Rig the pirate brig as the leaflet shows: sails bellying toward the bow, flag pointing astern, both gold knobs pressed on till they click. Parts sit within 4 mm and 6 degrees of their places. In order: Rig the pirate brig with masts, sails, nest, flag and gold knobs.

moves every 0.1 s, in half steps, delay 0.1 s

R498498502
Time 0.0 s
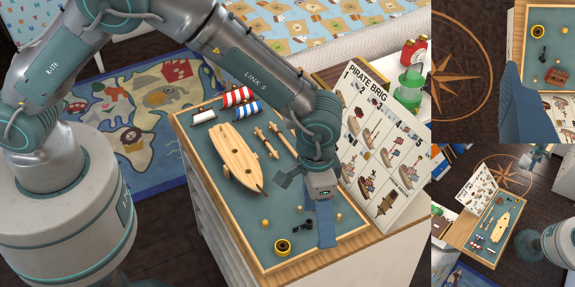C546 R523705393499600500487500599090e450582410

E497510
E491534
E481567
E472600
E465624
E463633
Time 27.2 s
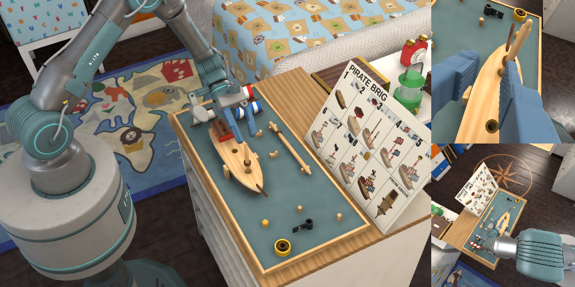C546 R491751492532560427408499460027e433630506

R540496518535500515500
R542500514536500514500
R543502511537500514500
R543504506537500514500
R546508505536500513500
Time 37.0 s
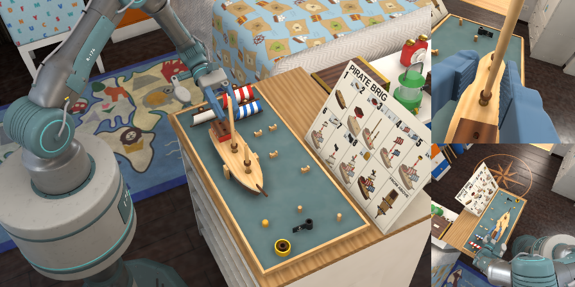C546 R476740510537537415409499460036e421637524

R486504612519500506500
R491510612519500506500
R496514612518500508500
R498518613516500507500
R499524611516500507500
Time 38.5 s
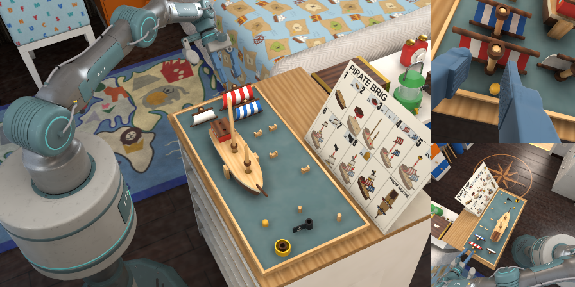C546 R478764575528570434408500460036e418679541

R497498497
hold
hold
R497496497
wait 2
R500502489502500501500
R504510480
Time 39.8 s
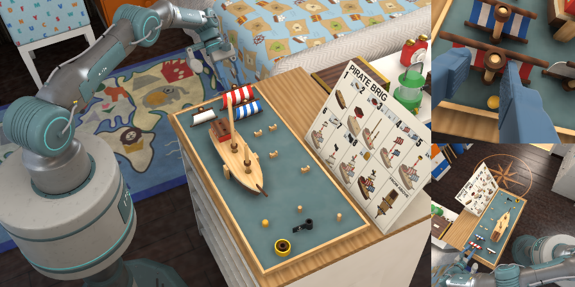C546 R481770569528571435408500461036e420678540

R504502491
hold
hold
R497498497500500500464
hold
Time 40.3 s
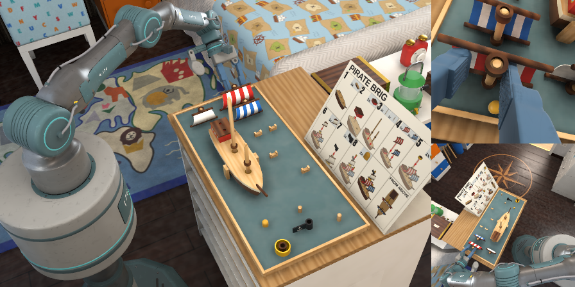C546 R482771568528571435408500461036e421678539

hold
hold
hold
hold
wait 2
R497484497
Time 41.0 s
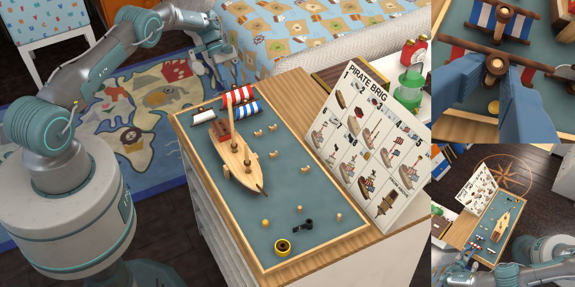C546 R482771568528571435408499461020e421678539

R497468497
R497448497
R497434497
R499426497
R498426495
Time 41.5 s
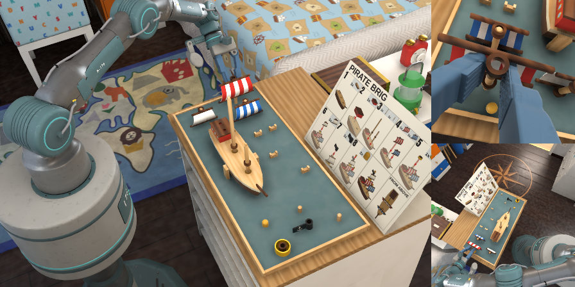C546 R482758568528571435408500461020e420667538

R498422488
R499418478
R498414454
R499414432
R500414419
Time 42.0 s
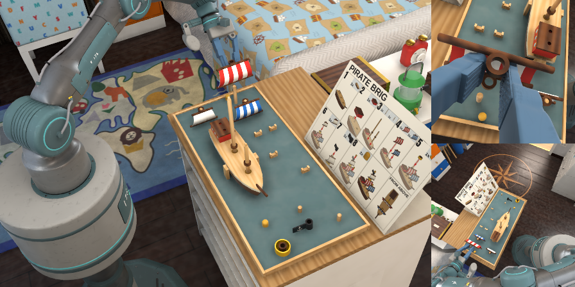C546 R482737560528571435408500460020e419645531

R498418414
R496420413
R498420414
R498420414499500502500
R496422413
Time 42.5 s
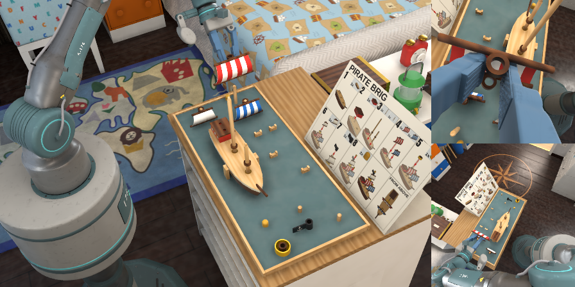C546 R482717537528571435408500460020e415620514

R496424411
R497426409
R496430404
R494440401
R494460401
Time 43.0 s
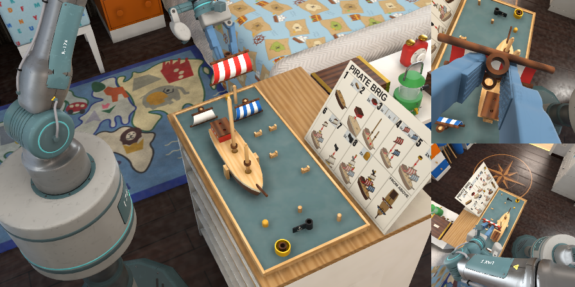C546 R481699513528571436408499460020e408603495

R496482406
R498502431
R498514460498500499500
R496512483
hold
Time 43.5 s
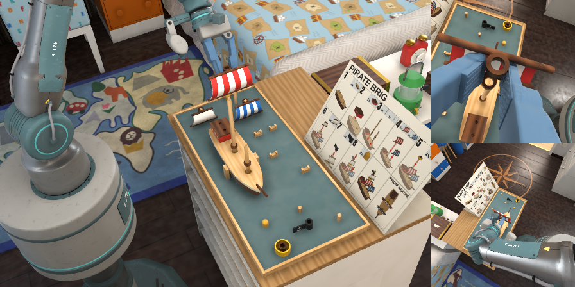C546 R480699498528571435408499460020e406599487

hold
hold
R497506497
R495514498
R495520498
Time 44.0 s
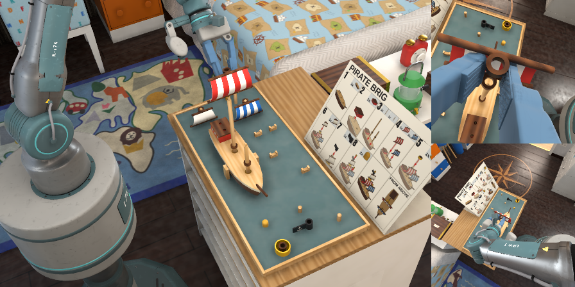C546 R480701498528571435408499460020e406599487

R496522498500500500500
R497526497
R497528497
R497538497
R498548499
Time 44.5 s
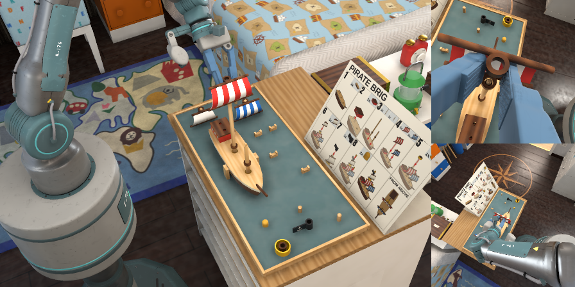C546 R480709497528570434408499460020e409602490

R498552499
R498552499
R497554497
R497558497
R497570497
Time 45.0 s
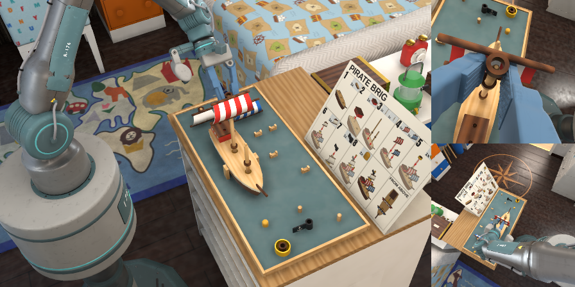C546 R480724498528570434408499460020e415608496

R498582499
R498588499
R496586498
R497570497
R496552498
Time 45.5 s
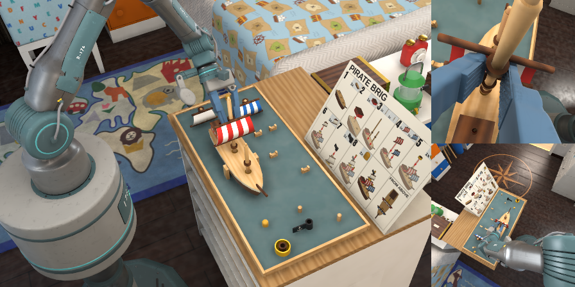C546 R479746498528570434408499460020e425621505

R496532498
R497518497500500500514
R499506497
hold
hold
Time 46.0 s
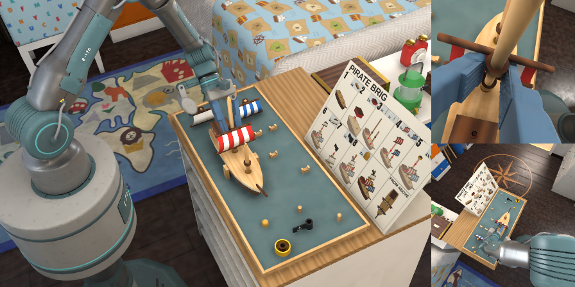C546 R479752498528570434408499460034e427624508

hold
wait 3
R492490503
R486480511
R481464529502500501500
R481454544507500503503
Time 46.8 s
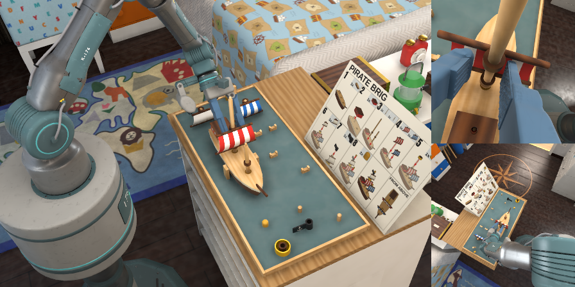C546 R478749500527570434408499460034e424622508

R485458559518500508500
R494468567529500513500
R506480575535500515500
R515490579537500514500
R523504582537500514500
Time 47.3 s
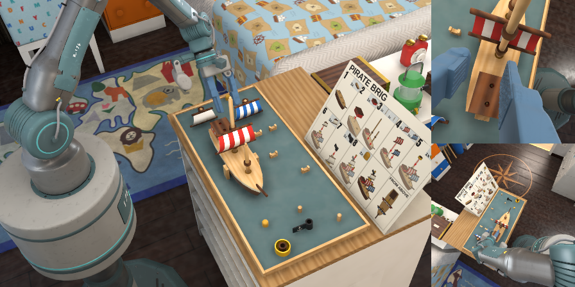C546 R476741517520585451408499460037e419615504

R526514584539500515500
R529524583538500517500
R530532581537500514500
R530542576537500514500
R525548572539500515500
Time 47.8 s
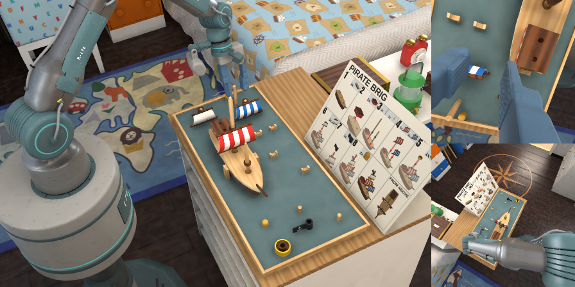C546 R483747540507598481409499460037e427622504

R523554562537500514500
R517554551534500513500
R510544533526502509500
R504528515517502505500
R501512503510500502500
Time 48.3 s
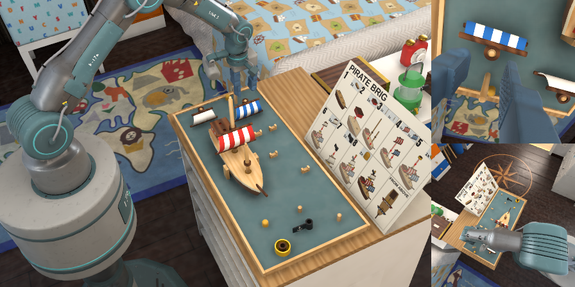C546 R488760554495600508408499460037e436631505

hold
hold
hold
R497508501
R497520503
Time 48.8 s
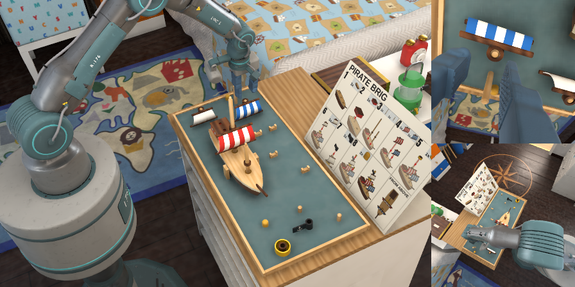C546 R488762554495599511408499460037e437632505

R497534503
R497538503501502498500
R497532503
R499520502
R500512500
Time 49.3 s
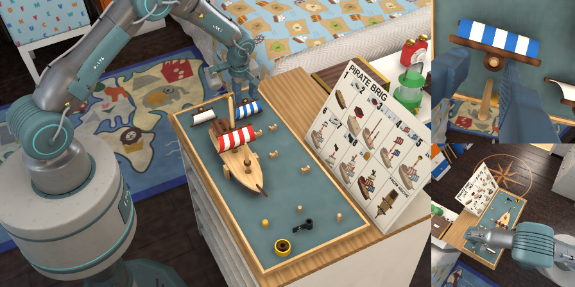C546 R488771556495599511408500461037e439638507

R501508498
hold
hold
R498496499500500500463
hold
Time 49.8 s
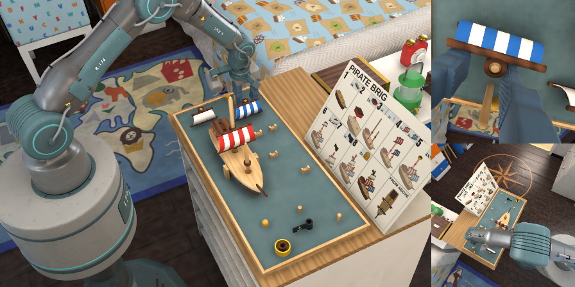C546 R488772556495599511408500461037e439639508

hold
hold
hold
hold
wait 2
R499484497
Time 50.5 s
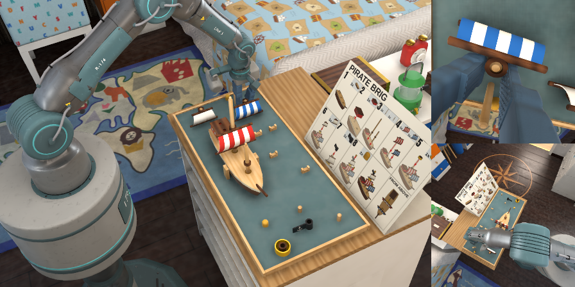C546 R488772556495599511408500461020e439639508

R498468499
R496446498
R496432498
R499426497
R501426492
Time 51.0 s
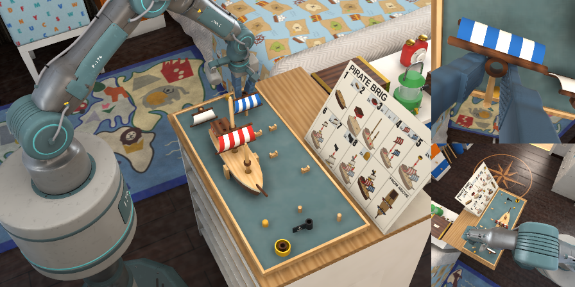C546 R488761556496599511408500461020e435631505

R506422470
R511420444
R517426420
R519434406
R518442399497498501500
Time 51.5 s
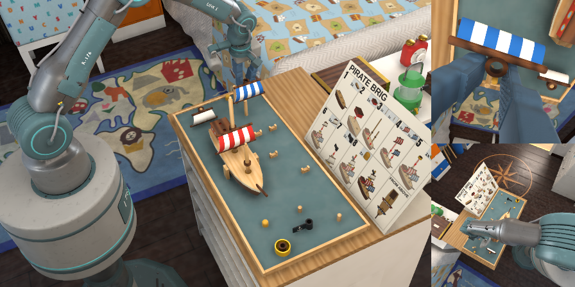C546 R491742543495599512408500461020e431617492

R517446396
R513450395
R510450393
R505454391500498500500
R499458388
